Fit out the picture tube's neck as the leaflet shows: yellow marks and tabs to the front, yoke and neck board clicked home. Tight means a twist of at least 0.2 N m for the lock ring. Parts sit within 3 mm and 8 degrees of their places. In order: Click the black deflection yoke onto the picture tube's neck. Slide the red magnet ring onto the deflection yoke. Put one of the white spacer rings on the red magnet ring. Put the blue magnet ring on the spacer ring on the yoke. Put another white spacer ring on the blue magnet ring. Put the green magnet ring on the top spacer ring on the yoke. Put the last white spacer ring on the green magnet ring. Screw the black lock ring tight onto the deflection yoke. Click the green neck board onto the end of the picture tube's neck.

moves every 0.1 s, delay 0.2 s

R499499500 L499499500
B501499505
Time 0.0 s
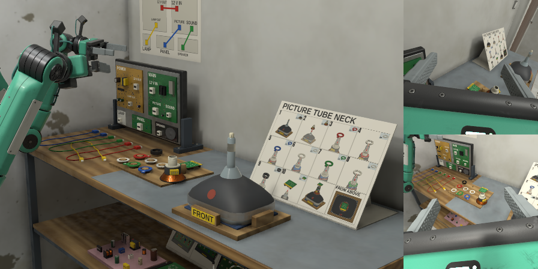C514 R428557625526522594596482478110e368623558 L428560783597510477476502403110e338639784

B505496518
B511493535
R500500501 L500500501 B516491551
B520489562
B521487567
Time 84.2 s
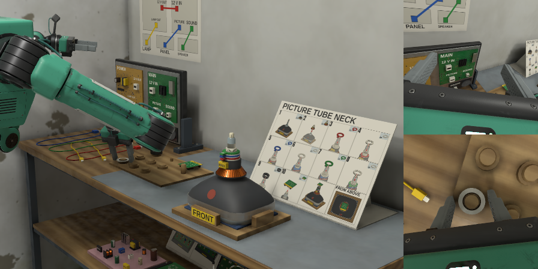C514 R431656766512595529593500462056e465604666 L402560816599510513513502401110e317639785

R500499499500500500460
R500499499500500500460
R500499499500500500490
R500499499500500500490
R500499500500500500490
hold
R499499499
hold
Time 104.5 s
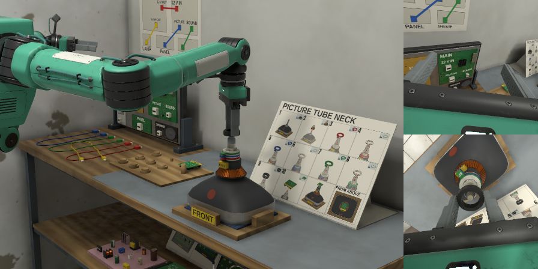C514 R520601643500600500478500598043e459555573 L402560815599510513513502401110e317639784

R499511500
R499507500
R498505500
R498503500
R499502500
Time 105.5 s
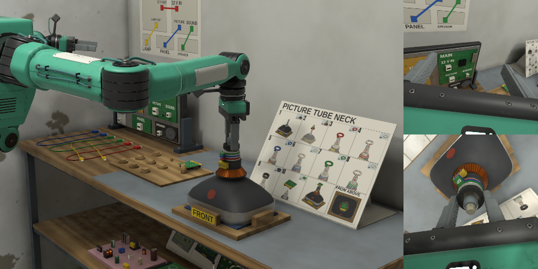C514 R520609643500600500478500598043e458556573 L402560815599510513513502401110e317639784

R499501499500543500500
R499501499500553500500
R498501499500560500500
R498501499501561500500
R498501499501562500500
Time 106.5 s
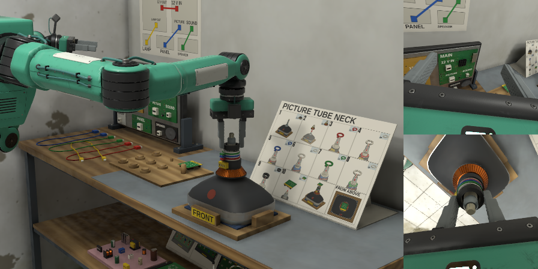C514 R520609643500600500600500505043e458556573 L402560816599510513513502401110e317639784

R497501500500561500500
R497501500500561501500
R497501500501562501500
R497501500501561501500
R497501500501561501500
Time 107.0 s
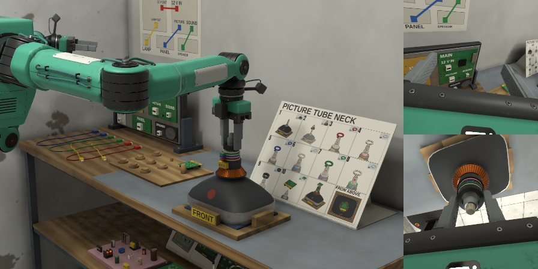C514 R520609643500600500550500414043e458556573 L402560816599510513513502401110e317639784

R497501501501562501500e502499501
R498501501501562501500
R498501501501561501500
R498501501501561500500
R498501501501561500500
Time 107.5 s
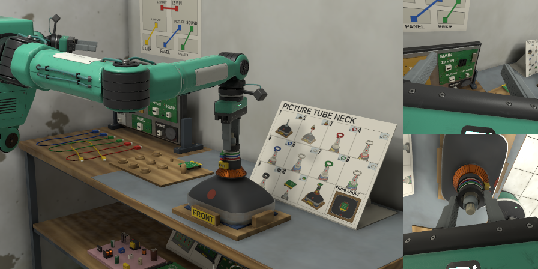C514 R520609643500600499446499416043e459556573 L402560815599510513513502401110e317639784

R498501501501561500500
R498501500501559500500
R498501500501549500500
R498501500501536499500
R498501500501520499500
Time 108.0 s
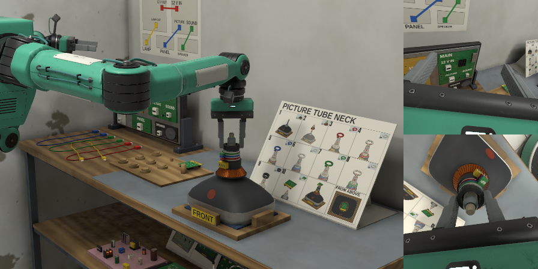C514 R520609643500600500400500506043e459556573 L402560815599510513513502401110e317639784

R498501500500508500500
hold
hold
R499499500500500500500
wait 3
R499499500500500500510
hold
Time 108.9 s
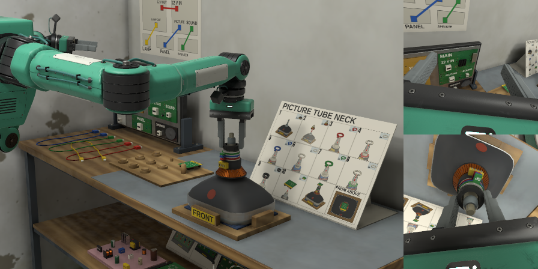C514 R520609643500600500405500530043e459557573 L402560815599510513513502401110e317639784

hold
hold
hold
R498499501500491499500
R497500501500478499500
R497500500499462500500
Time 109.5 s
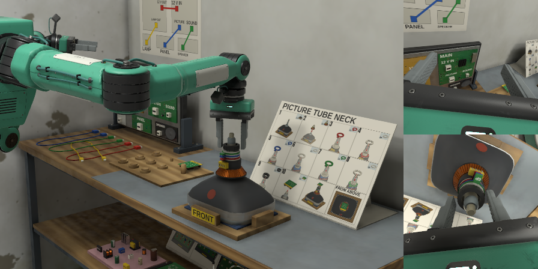C514 R520610643500600500404500529053e459557573 L402560815599510513513502401110e317639784

R498499500499449500500
R498498500500442500500
R498498500500441500500
R498498499499440499500
R499499500499440499500
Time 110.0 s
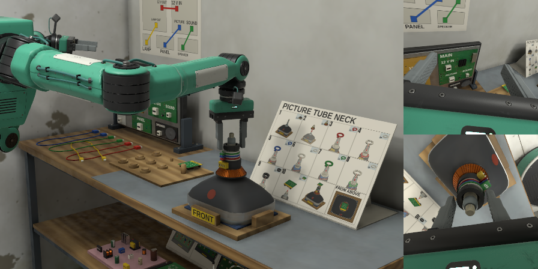C514 R520610643500600500408500460053e459557573 L402560815599510513513502401110e317639784

R499498500500440500500
R498498500500441500500
R498498499500441499500
R499498499499441499500
R499498500499440500500
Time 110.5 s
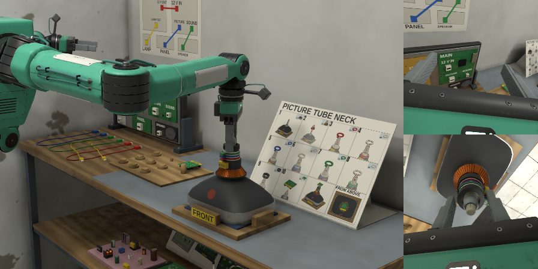C514 R520610643500600500493500400053e458557573 L402560815599510513513502401110e317639784

R499499501500441500500e503497502
R499499500500441500500
R499497499500440499500
R499498500499440499500
R499498501499440500500
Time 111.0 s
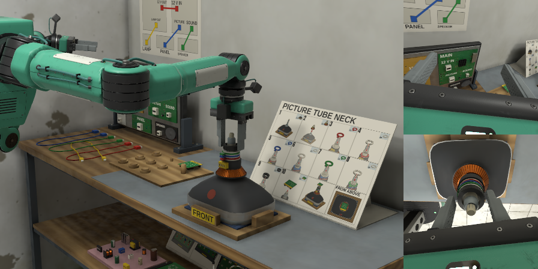C514 R520609643500600500589500455053e458556573 L402560816599510513513502401110e317639784

R499499501499440500500
R499499500500440500500
R498498500500440500500
R498497500500442500500
R498498501500449500500
